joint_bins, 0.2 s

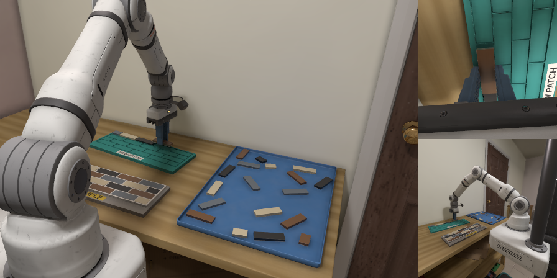R joints -14 52 81 0 48 110, 677 156 43, 0 0 -100, -100 9 0, 21. Torso joints 548. Base. Camera -263 -399 549, 84 34 -42, 39 -92 4

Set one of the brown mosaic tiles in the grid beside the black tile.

128 128 128 128 128 129 0 128 128 128 128
